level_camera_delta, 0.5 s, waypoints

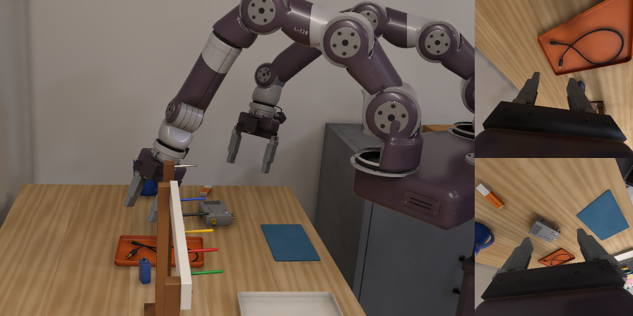R 60 514 1495, -19 95 -24, 87 5 -49, 88. L -169 538 1227, -37 93 -9, 81 27 -52, 55. Camera 652, 2 32 95, 100 -6 0

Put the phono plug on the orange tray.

R500500500 L505473502501500499515
